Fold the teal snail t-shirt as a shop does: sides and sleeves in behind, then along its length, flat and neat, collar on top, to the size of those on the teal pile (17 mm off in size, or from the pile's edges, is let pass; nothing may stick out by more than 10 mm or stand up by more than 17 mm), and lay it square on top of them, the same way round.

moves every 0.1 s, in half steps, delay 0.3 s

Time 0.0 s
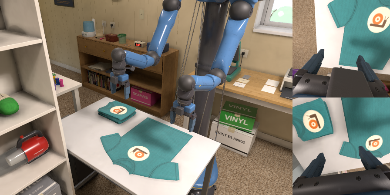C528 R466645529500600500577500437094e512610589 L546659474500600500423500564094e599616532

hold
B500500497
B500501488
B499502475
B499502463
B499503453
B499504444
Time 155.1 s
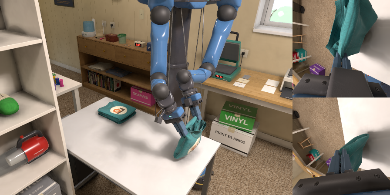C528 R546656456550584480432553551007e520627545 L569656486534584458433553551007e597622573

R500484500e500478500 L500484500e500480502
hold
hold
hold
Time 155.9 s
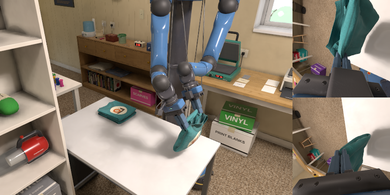C528 R546647456550584480432553551007e520617545 L569647486534584458432553551007e597612573

hold
hold
hold
hold
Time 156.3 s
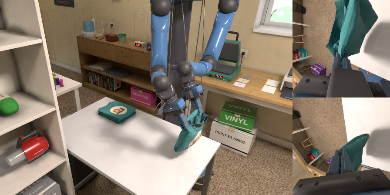C528 R546647456550584479432553551007e520617545 L569647486534584458432553551007e597612573

hold
hold
hold
hold
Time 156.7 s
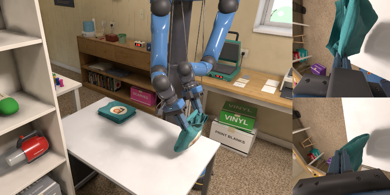C528 R546647456550584480432553551007e520617545 L569647486534584458432553551007e597612573

hold
hold
hold
hold
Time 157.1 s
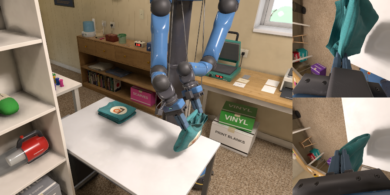C528 R546647456550584480432553551007e520617545 L569647486534584458432553551007e597612573

hold
hold
hold
hold
hold
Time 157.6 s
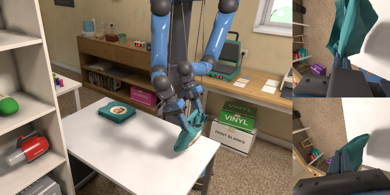C528 R546647456550584480432553551007e520617545 L569647486534584458432553551007e597612573

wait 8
B499500500
B497498500
B492495500
B486492500
B481490500
B476487500
B471484500
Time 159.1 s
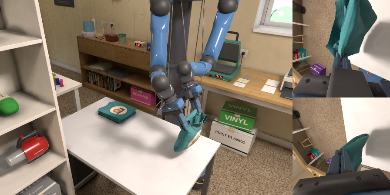C528 R545647457550584480432552551007e518617546 L567647487534584458432553551007e595612574

B466482500
B463480500
B460478500
B457476500
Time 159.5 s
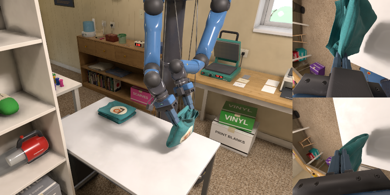C528 R535647467550584480432553551007e510617555 L558647497534584458432553551007e587612583

B454475499
B452474499
B452474500
B452473500
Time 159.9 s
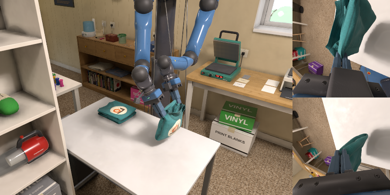C528 R521647482550584480432553551007e496617569 L543647512534584458432553551007e573612597

B452474500
B452474500
B454475500
B456476500
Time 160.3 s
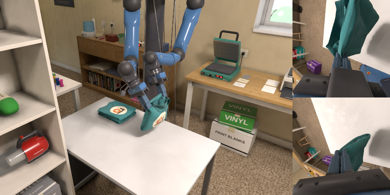C528 R503647500550584479432553551007e479617587 L525647530534584458433553551007e556612615

B459478500
B463479500
B467481500
B471484500
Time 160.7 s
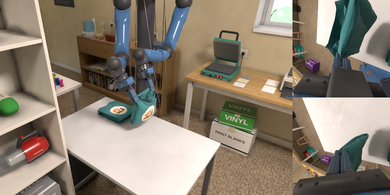C528 R487647516550584479432553551007e462617604 L509647546534584458433553551007e539612631

B475487500
B480490500
B486492500
B492495500
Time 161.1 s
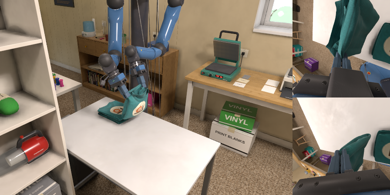C528 R475647528550584479432553551007e450617616 L498647558534584458433553551007e527612644

hold
hold
hold
hold
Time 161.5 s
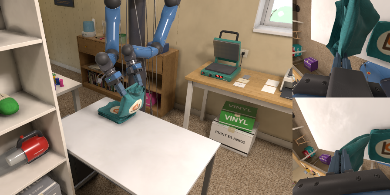C528 R471646533550584479432553551007e445617622 L493646563534584458433553551007e522612649

hold
hold
hold
hold
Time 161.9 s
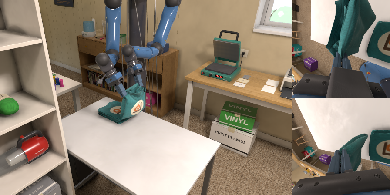C528 R472647532550584480432553551007e445617622 L494647562534584458432553551007e522612649

hold
hold
hold
R502498500
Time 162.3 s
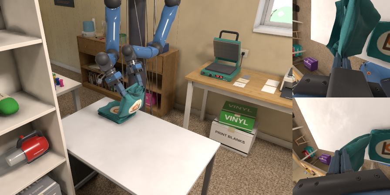C528 R471647532550584479432553551007e445617622 L494647562534584458433553551007e522612649

R504498499 L504498499 B499499499
R506498497 L507498497 B497498499
R509500494 L509500496 B496497499
R511500494 L511500494 B496497498
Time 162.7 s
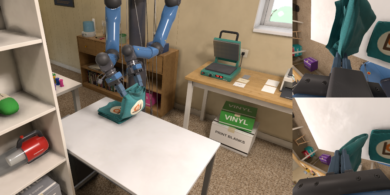C528 R472647532550584479432553551007e445617622 L494647562534584458433553551007e522612649

R515498493500498500500 L515498493500498500500 B495496497
R519498490 L517498491 B493496497
R522500488 L518498488 B492495497
R524498487500498500500 L522498490500498500500 B492494497
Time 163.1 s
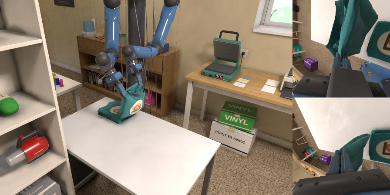C528 R471647532550584479432553552007e444617622 L494647562534584458433553552007e521612650

R526498487 L526498489 B491493496
R528500485 L526500485 B490493496
R528500485500498500500 L527500483498498498500 B490493495
R531496482 L530498484 B489492495
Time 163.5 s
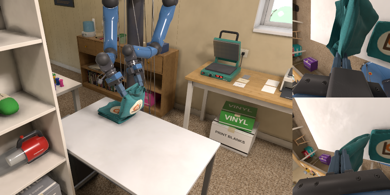C528 R472647532550584480432553551007e441615622 L494647562534584458432553552007e519612651

R535498481 L532498484500498500500 B488492495
R535498481498498498500 L534500484 B488491495
R535498481 L533500482500498500500 B488491495
R537498479500498500500 L535498481500496500500 B487491494
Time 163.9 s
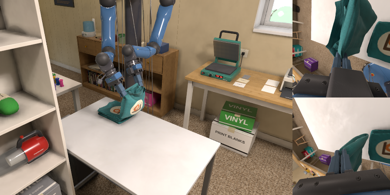C528 R471647532550584480432552552007e438613622 L494647562534584457433553552007e516612653

R539500478500496500500 L535498479 B486491494
R539500478 L535500481500498500500 B486491494
R539498478500498500500 L537498481 B487490495
R539496478 L537498481498498500500 B487490494
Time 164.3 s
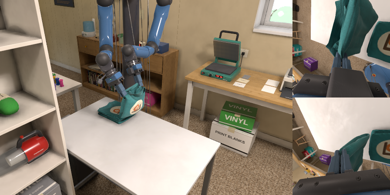C528 R471647532550584479432553551007e435610623 L494647562534584458432553551007e513612655

R539498478500498500500 L537500479 B487490494
R535500479 L535500481500496498500 B487491494
R537498479500498500500 L535498481 B487491495
R537500481500498500500 L535498481500498500500 B487491495
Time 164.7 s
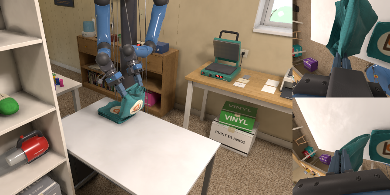C528 R471647532550584479432553551007e432606622 L494647562533584457433553552007e509611657

R535498481498498500500 L534500484 B488492495
R533498482498498500500 L532500484500498500500 B488492495
R531498482500498500500 L530498484 B489492495
R530500484 L528498485500498500500 B489492495
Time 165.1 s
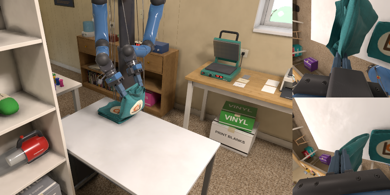C528 R471647532550584480432553551007e429601622 L494647562534584458433553551007e505611659

R528498485500498500500 L524498485 B490493496
R526498485 L524500487500498500500 B491494496
R524498487 L522500490 B493495497
R520500488 L521500490 B493495497
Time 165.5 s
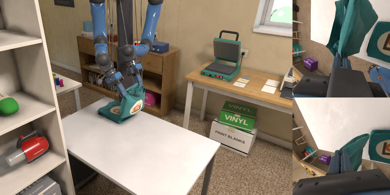C528 R471647532550584480432552552007e427596622 L494647562534584458433553552007e502610660

R519500490500498500500 L519498490498498500500 B494495497
R515498491 L513498492 B495496497
R511498494 L509498494 B496497498
R507500497 L507500497 B496498499
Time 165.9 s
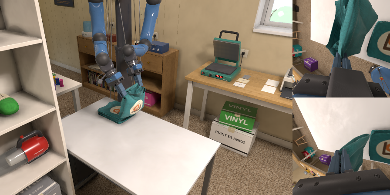C528 R471647532550584479432552552007e425591622 L494647562533584458433553552007e500609661

R506498497 L506500497
B499499500
R504500499 L504498499
L502500500
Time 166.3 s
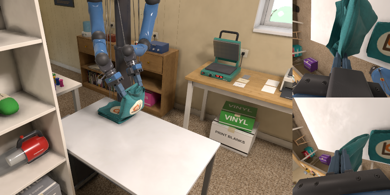C528 R471647532550584480432552552007e425587621 L493647562534584457433553551007e499609662

hold
hold
hold
hold
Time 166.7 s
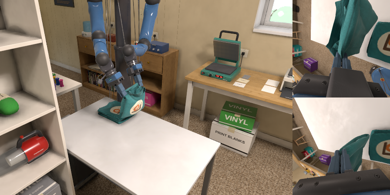C528 R471647532550584479432552552007e425587621 L494647562533584457433553551007e499609662

hold
hold
hold
hold
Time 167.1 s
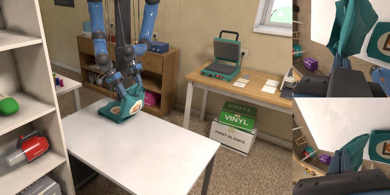C528 R471647532550584479432552552007e425587621 L494647562533584457433553551007e499609662

hold
hold
hold
hold
R500500500 L500500500
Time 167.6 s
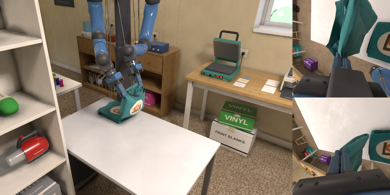C528 R471647532550584479432552552007e424587621 L494647562533584457433553551007e499609662

R500510500e500510500 L500510500e500510500
R500524500e500528500 L500524500e500526500
R500536500e500540500 L500536502e500540500
R500536500e500540500 L500536500e500540500
R500526500e500530500 L500526500e500528500
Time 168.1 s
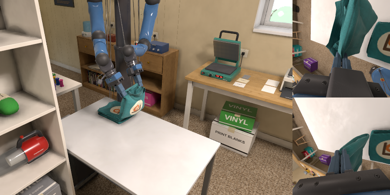C528 R471648532550584479432552552007e425587621 L494648562533584457433553551007e499609662

L500510500
hold
hold
hold
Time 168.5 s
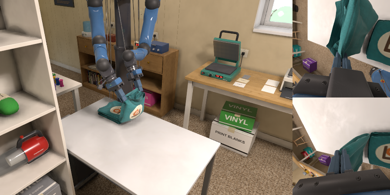C528 R471655531550584480432552552007e425595621 L494655562533584457433553551007e499617662

hold
hold
R501514504 L501512504
R501524508500498498500 L501524508
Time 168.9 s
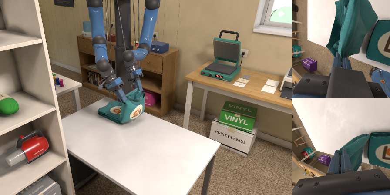C528 R471655532550584479432553552007e424595621 L494655562533584457433553551007e499617662

R500524510 L498524511
R494518511 L494518513
R487512517 L487514519
R480506522498500498500 L480506522498498498500
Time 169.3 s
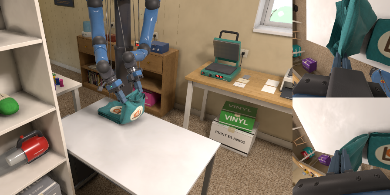C528 R471658532550584480432553551007e424596621 L494658562534584458432553551007e499618663

R473504528 L472502526
R469504528500500498500 L469504528500500498500
R466504527498500498500 L467504529500500498500
R468504526498500498500 L468504526498500498500
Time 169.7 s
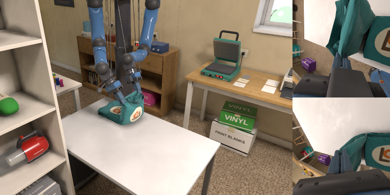C528 R469661536551584479432554551007e422601626 L491661566534584457432553551007e499620666

R470504526 L468504526500500498500
R470504524498500498500 L468504524500500498500
R470508524 L470506522500498498500
R470510524 L472508524
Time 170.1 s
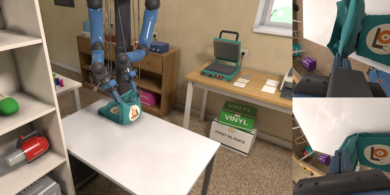C528 R462662542552583478433555550007e418610634 L484662572535583456433555550007e497622670

R472510522500500498500 L473510521500500498500
R475514521 L473514521
R477516519498502500500 L477516519500500498500
R479516516 L479518516
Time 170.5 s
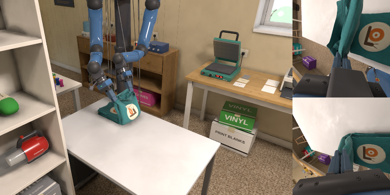C528 R455664547552582477434556549007e415616640 L478664577537582457433556550007e494622673

R482516514500500498500 L480516514
R484512511 L484514513
R489508508 L491508508
hold
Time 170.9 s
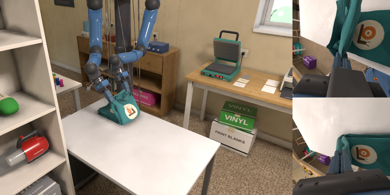C528 R450668551552582476434557550007e412619645 L472667581538582456434557549007e492623675

hold
hold
L500498500500500498500
hold
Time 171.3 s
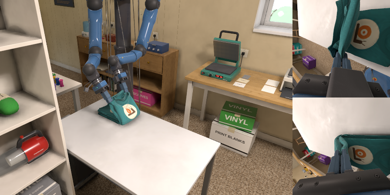C528 R447669553553581476435557549007e411620647 L470669583538582456434557549007e492623676

hold
L500500502
hold
hold
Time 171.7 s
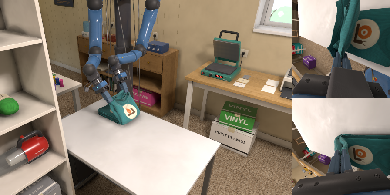C528 R448669553553581476435557549007e411620647 L470669583538581456435557549007e492623675

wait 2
R495504505498500500500 L494502503
R490508510 L489506508
R486510511 L486510511
R484510511 L486512513500500498500
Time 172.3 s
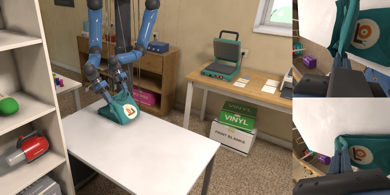C528 R448669553553581476435557549007e411620647 L470669583538581456435557549007e492623676

R484512513500500498500 L484512513
R484514513 L484514513
R484514513498500498500 L484514513498498498500
R485516515 L484516513
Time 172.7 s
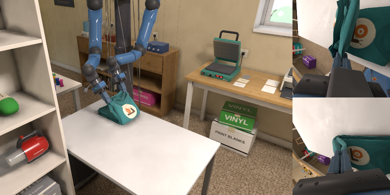C528 R445672555553581475434558549007e410622649 L467672585539581456435558549007e491623676

R484518513 L482518514500500500500
R484518511 L484518513
R486520513 L486518513
R486520513500502500500 L486520513
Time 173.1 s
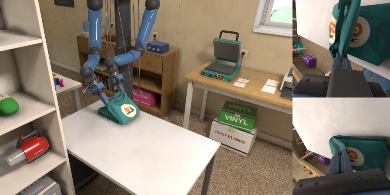C528 R441675558554580475435559548007e409624653 L464675588540580456435559548007e489623677

R486520511 L488520510
R487520508498500502500 L487520508
R489518508 L489518508
R491518508 L491518508502500500500
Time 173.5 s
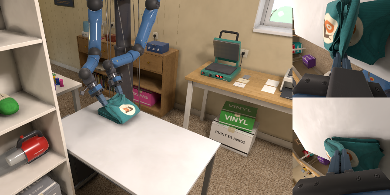C528 R438680561554580474435559549007e408625656 L460679591540580456435559548007e488623678

R491516508 L491516508
R493514505 L493514505
R496508503 L496508503
hold
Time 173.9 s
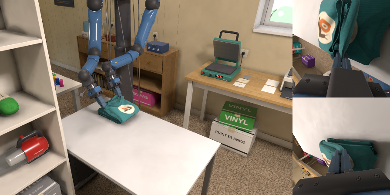C528 R435684562553581474435559548007e407626657 L458684593540580456435559549007e486622678

hold
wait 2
L500498500
R500498500
hold
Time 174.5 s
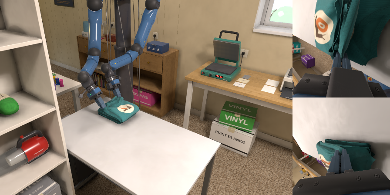C528 R435686563553581474435559548007e407626658 L457686593540581457435559549007e485622677

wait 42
R496500503 L496500503
R495502505 L493502505
R491502508 L491504506
R489504508 L491504508500498500500
R491506508 L491504508
R491508508 L489506508
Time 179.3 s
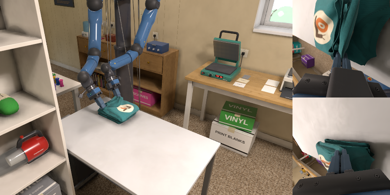C528 R434686564553581474435559548007e407626658 L456686594540581457435559549007e485621677

R491508506 L489508508
R491508506 L491508506
R491508508 L493508505
R493508507 L493508505
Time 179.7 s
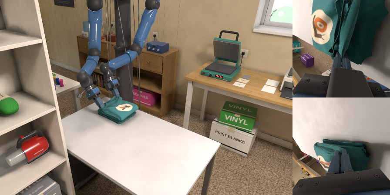C528 R432687565553581473435559548007e406626659 L454687595541581457435559548007e484621677

R495506505 L493508505
R494506503 L495506505
hold
hold
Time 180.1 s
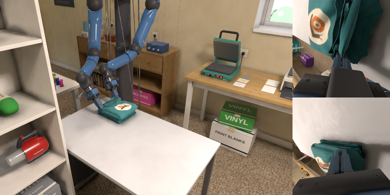C528 R430689567553581474435559548007e406627660 L453689597541581457435559548007e482620677

hold
hold
L498500500
hold
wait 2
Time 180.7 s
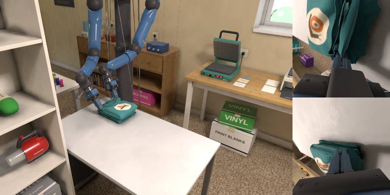C528 R430690567553581474435559548007e405627661 L452690597541581457435559548007e482620677

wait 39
R500498500500500500521 L500498500500500500521
hold
R498496502 L500496502
R498494502 L498496502
R498494502 L498494502
R498496502 L498494502
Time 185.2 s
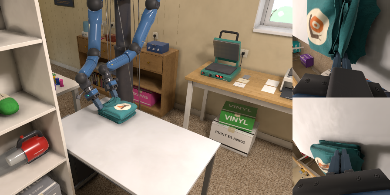C528 R430690567553581474435559548007e405627661 L452690597541581457435559548011e482620677

R493492505 L495492505
R489488508 L489488506
R488484510503500504500 L487484508502500502500
R488482510505500505500 L486480511503500506500
